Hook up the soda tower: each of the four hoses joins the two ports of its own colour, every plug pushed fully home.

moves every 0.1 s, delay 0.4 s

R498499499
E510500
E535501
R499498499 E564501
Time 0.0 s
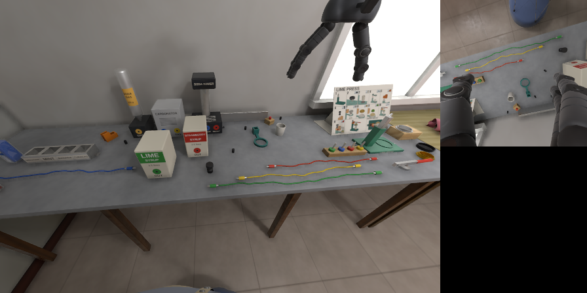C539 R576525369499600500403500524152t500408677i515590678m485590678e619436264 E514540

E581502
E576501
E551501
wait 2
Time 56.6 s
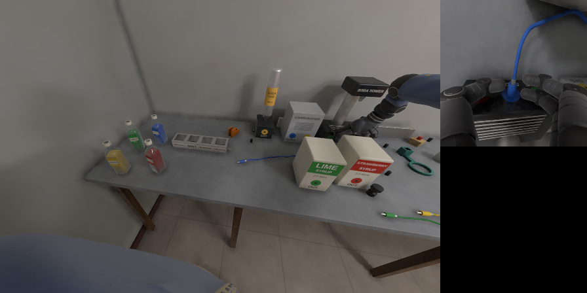C540 R671628412485596524402482511030t500473660i515526660m485525660e654522284 E535540

hold
hold
R498498499
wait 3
R497494497
R494489493
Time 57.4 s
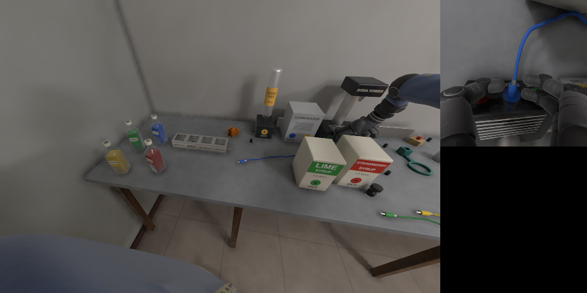C540 R671628411485596524402482511030t500473659i515525660m485525660e654522284 E535540

R490481488
R485475485
R477468481e506478482
R470462480
R463460482499498500500
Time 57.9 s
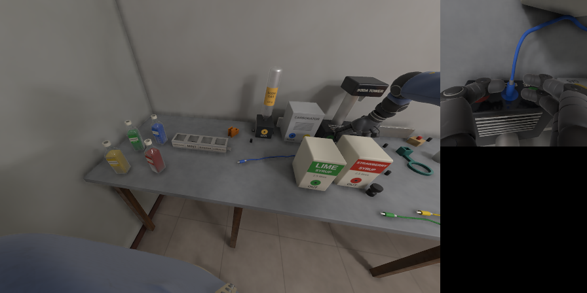C540 R670626410485596524402482511030t500473659i515525660m485525660e655520283 E535540

R458463487499496500500
R453469494499492500500
R450473499498488500500
R449480503498484499500e480482517
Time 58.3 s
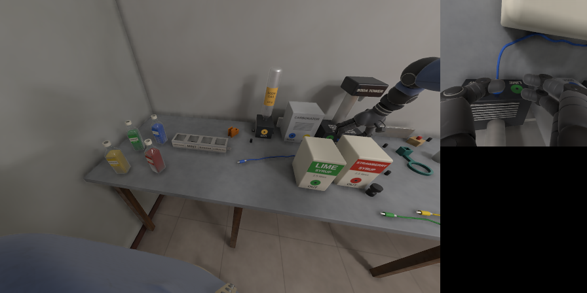C540 R661613403486596524402483511030t500473659i515525660m485525660e658510273 E535540

R452483506499481498500
R456487506499481498500
R461488505499481499500
R462490503499481499500
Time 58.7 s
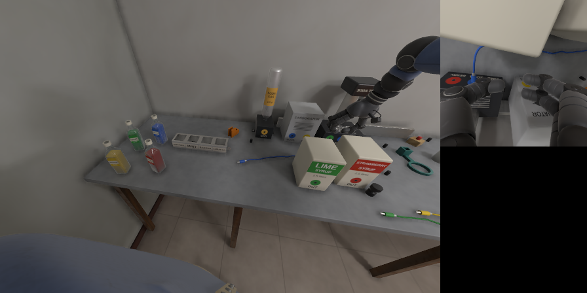C540 R640599400484596521401484498030t500473659i515525660m485525660e656501271 E535540

R462490501499481499500
R462490500499481498500
R462489499500481498500e478485513
R462490497500481498500
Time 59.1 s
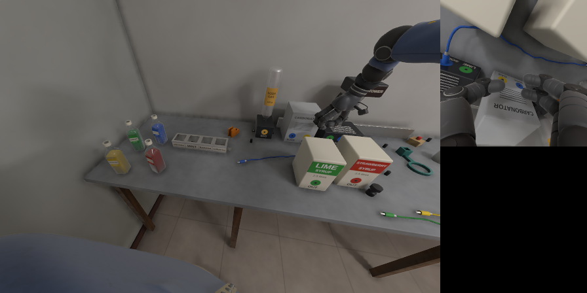C540 R623594402481597515405486471030t500473659i515525660m485525660e648494278 E535540

R462491495500482498500
R463492495500482498500
R462492494500481499500
R463491494501481499500
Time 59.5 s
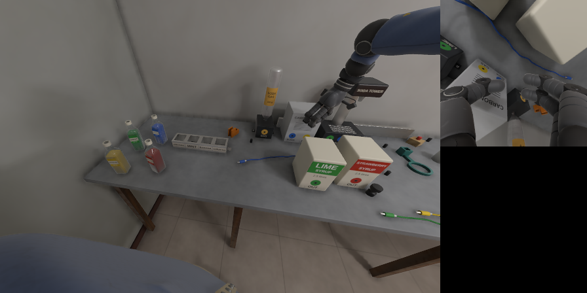C540 R608591402481598509417489446030t500473659i515525660m485525660e639488283 E535540

R463491492501481498500
R463492491500481498500
R462492491500482499500e479486506
R462495490501482499500
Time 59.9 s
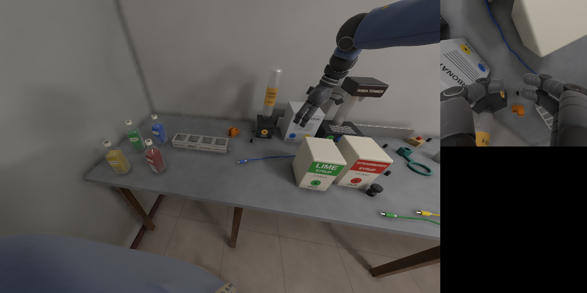C540 R592587400481598505434491425030t500473659i515525660m485525660e631481286 E535540

R463497490501481499500
R463502490501481499500
R463505491501481499500
R463509491502481499500
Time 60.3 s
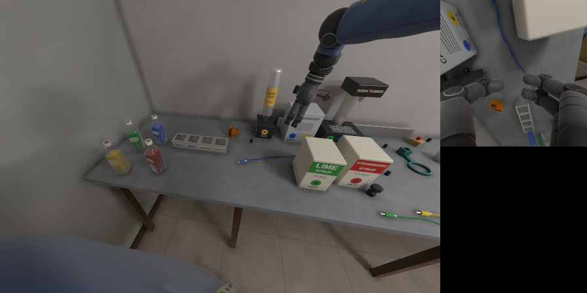C540 R579585396483599501454493411030t500473659i515525660m485525660e623475288 E535540

R464512491502482499500
R463520490502482499500
R461526491501482499500
R461534492501484500500e483511519
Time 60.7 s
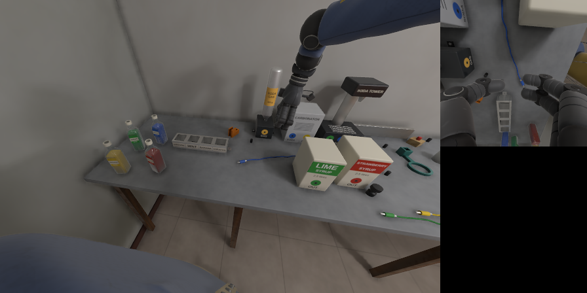C540 R564586392485599499480496402030t500473659i515525660m485525660e615471290 E535540

R463540492501487500500e486516521
R468544492501491500500
R472544493501495500500
R479536496501498500500
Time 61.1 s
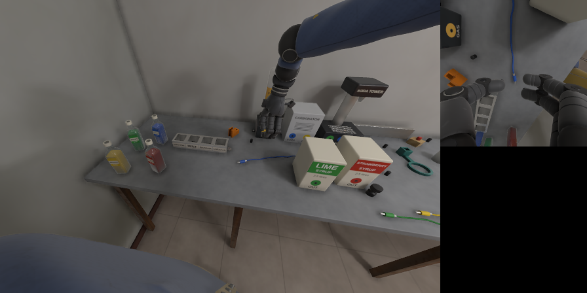C540 R547596388487599497510498401030t500473659i515525660m485525660e609471295 E535540

R485525497
R492512498
hold
hold
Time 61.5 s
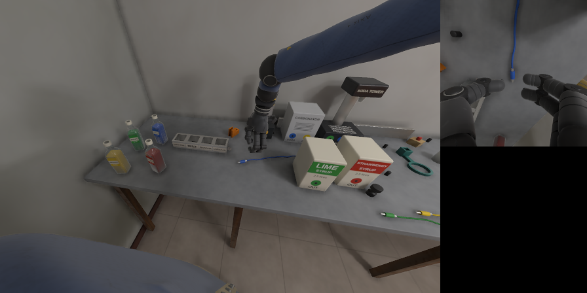C540 R535614385488599497522499402030t500473659i515525660m485525660e604479304 E535540

hold
R499499500
R499500500
hold
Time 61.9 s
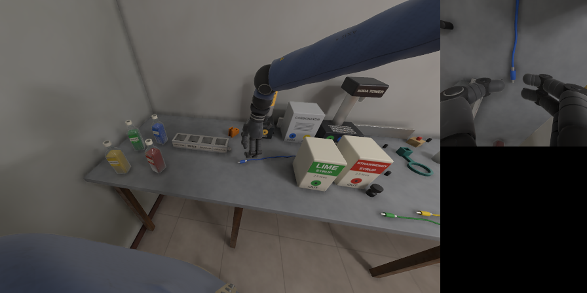C540 R532619385488599497522500402030t500473659i515525660m485525660e603483308 E535540

hold
R499499500
hold
hold
R498506500500499500500
